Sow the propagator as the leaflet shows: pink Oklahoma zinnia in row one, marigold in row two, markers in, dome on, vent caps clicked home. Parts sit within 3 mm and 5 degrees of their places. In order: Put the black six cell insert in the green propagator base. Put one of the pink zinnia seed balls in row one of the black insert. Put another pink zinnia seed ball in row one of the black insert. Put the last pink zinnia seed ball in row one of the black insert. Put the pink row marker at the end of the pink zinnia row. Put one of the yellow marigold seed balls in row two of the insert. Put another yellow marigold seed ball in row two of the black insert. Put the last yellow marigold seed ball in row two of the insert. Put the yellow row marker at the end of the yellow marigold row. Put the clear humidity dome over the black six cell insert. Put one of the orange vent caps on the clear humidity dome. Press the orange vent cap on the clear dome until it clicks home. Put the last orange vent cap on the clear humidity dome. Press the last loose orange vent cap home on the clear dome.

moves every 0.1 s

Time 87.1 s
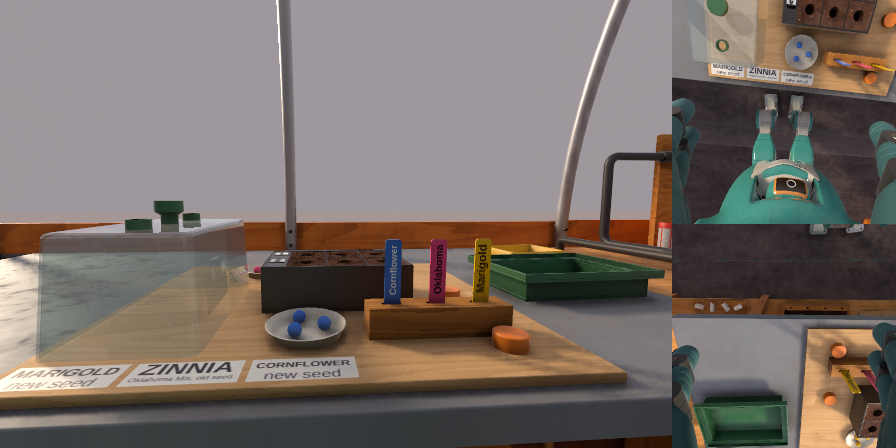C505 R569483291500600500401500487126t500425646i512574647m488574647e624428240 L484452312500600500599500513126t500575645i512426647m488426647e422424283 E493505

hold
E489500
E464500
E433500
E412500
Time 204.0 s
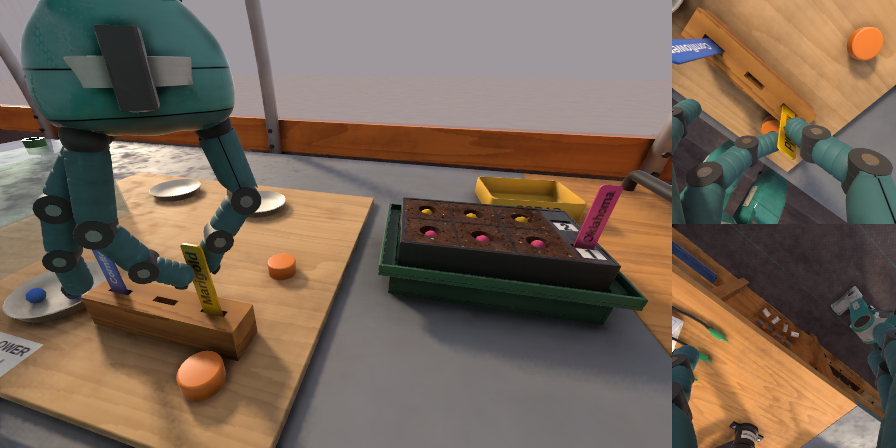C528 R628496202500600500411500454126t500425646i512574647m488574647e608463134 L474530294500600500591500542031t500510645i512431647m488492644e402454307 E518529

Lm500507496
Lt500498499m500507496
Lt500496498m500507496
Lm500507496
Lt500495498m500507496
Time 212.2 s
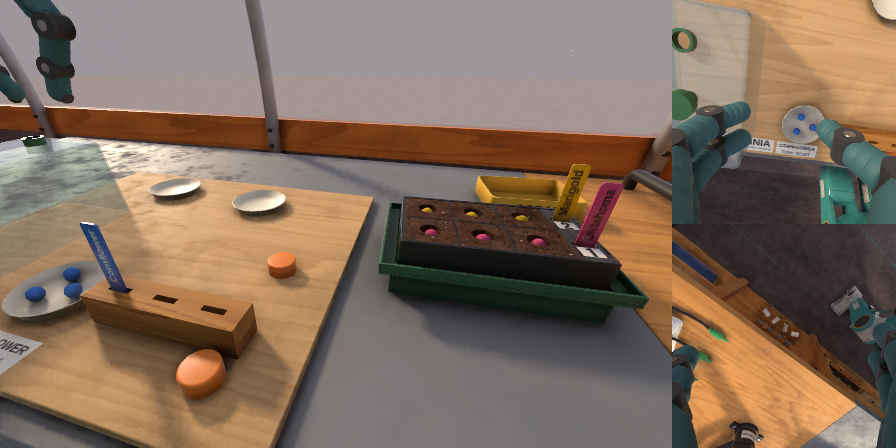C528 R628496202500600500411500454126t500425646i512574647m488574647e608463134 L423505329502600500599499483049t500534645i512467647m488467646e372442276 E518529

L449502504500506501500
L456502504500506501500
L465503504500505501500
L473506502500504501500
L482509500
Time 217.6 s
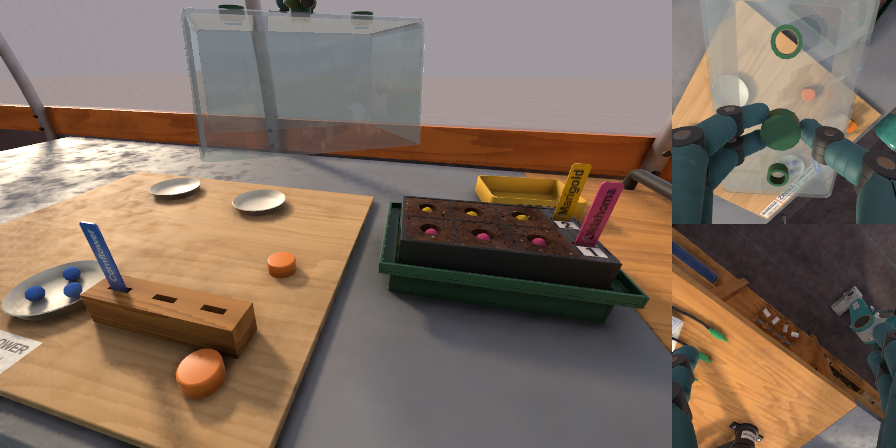C528 R628496202500600500411500454126t500425646i512574647m488574647e608463134 L494485333500600500528500404020t500519645i512481646m488481646e421441312 E518529

L552490490500515500500
L551490488501515500500
L551493486501516500500
L551494485500516499500
L551497484500515499500
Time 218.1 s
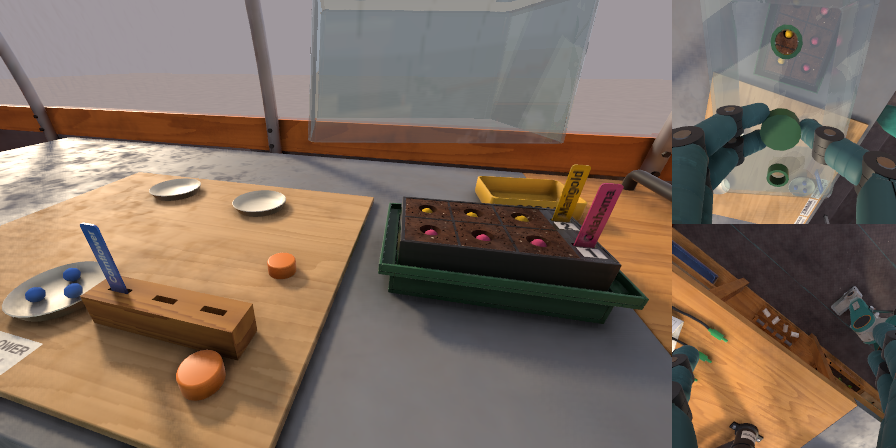C528 R628496202500600500411500454126t500425646i512574647m488574647e608463134 L519482327500600500502500400020t500519645i512481646m488481646e448439313 E518529

L549502482500515500500
L546511479500516500500
L533522483501512499500
L515535491501506499500
L503539498500503500500
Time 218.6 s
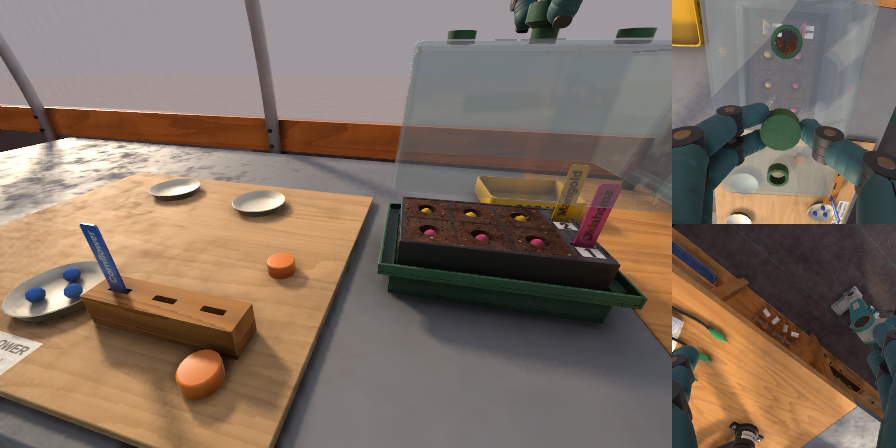C528 R628496202500600500411500454126t500425646i512574647m488574647e608463134 L539493318500600500479500402020t500519645i512481646m488481646e465443311 E518529

L500536501
L500528501
L500522501
L500516501
L500510501
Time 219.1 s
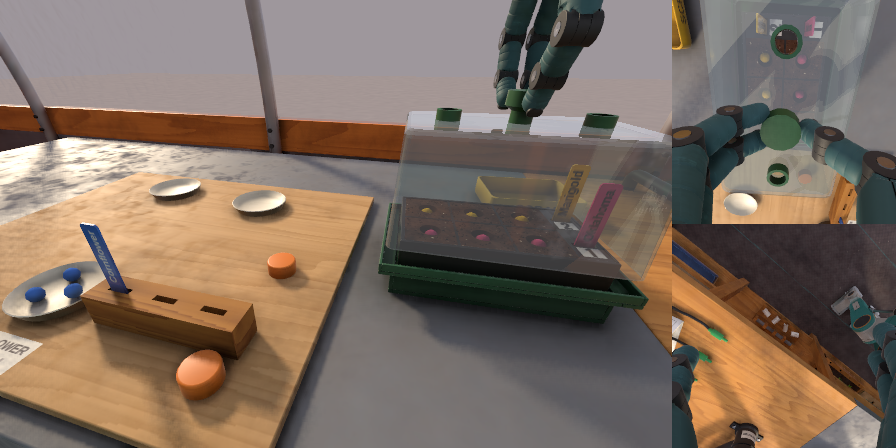C528 R628496202500600500411500454126t500425646i512574647m488574647e608463134 L539506319500600500478500402020t500519645i512481646m488481646e465451312 E518529

L500506500
hold
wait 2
L500500500
L500502500501499499500
L500505500
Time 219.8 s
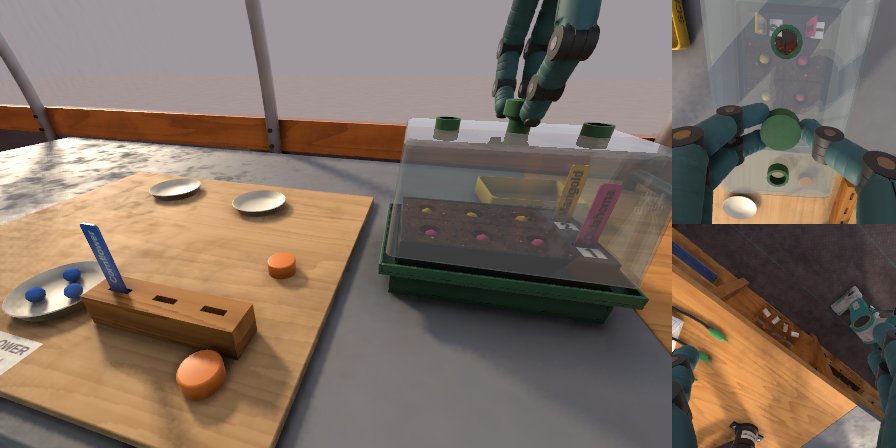C528 R628496202500600500411500454126t500425646i512574647m488574647e608463134 L539508319500600501479501402020t500519645i512481646m488481646e465452313 E518529

L500506501
L500506501
L500505501
L500504500
L500503500
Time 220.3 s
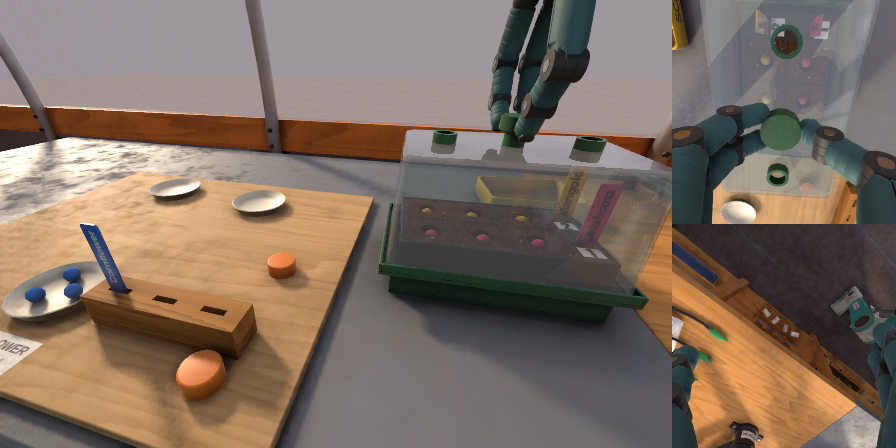C528 R628496202500600500411500454126t500425646i512574647m488574647e608463134 L539511319500600501479501402020t500519645i512481646m488481646e464454313 E518529

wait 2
L500501500t500482493i500515495m500515495
Lt500492497i500507498m500507498
L500500500t500501500i500499500m500499500
Lt500502500i500498500m500498500
Lt500502500i500497500m500497500
Lt500503500i500496500m500496500
Lt500507500i500493500m500493500
Lm500495500
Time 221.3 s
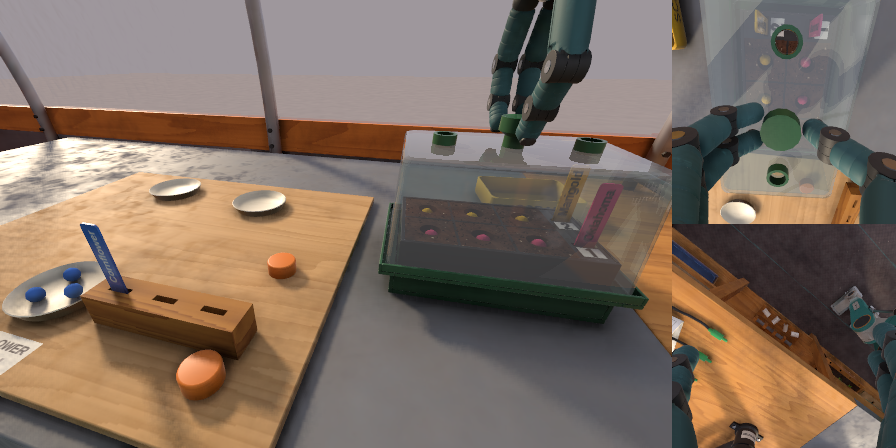C528 R628496202500600500411500454126t500425646i512574647m488574647e608463134 L539511319500600501479501402031t500524645i512476647m488476646e464454313 E518529

Lt500505500
hold
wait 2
L500499499
L499493499e499492499
L499484499
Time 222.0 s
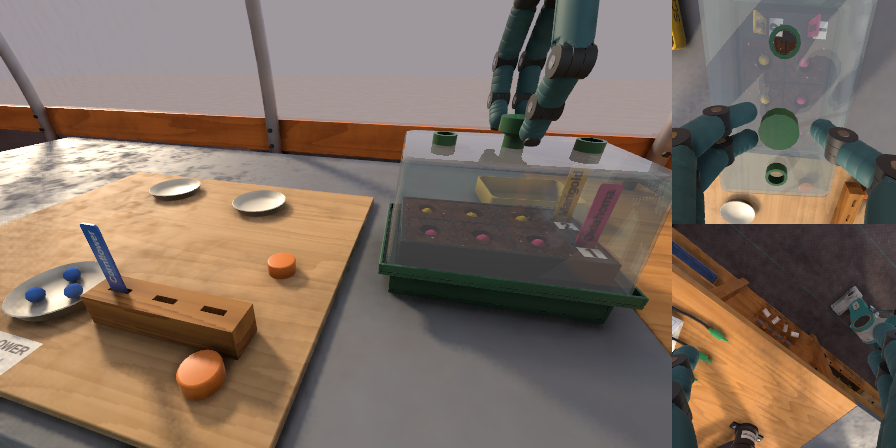C528 R628496202500600500411500454126t500425646i512574647m488574647e608463134 L539511319500600501479501402039t500529645i512472647m488473646e464453313 E518529

L493480500
L484483499
L472491499
L461501498
L452509497
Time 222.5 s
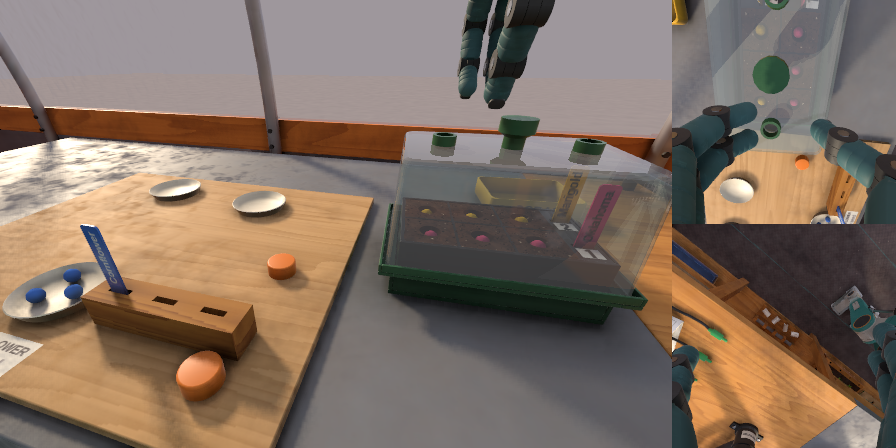C528 R628496202500600500411500454126t500425646i512574647m488574647e608463134 L528504318501600501479502402039t500529645i512472647m488473646e453449315 E518529

L448512497
L448515498
L448517497
L449521496
L453525496
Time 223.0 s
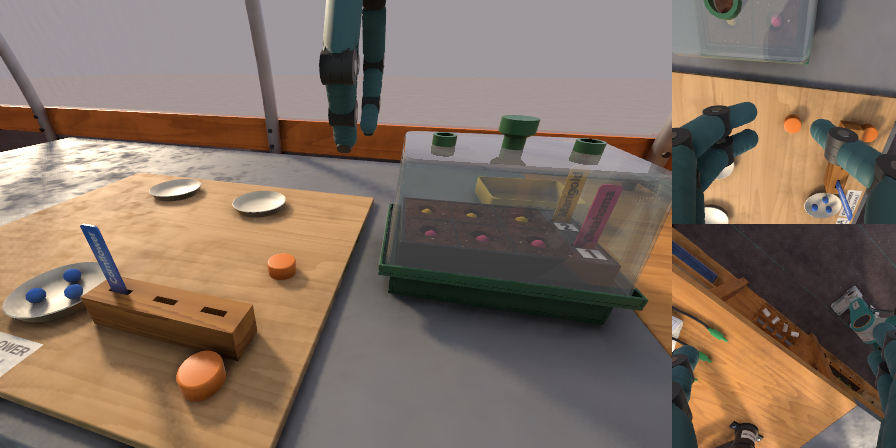C528 R628496202500600500411500454126t500425646i512574647m488574647e608463134 L500512316501600502479502402039t500529645i512472647m488473646e424453315 E518529

L460530497499500501500e462509492
L469535498e472511493
L479537499e483515496
L489536500e492516498
L495532500
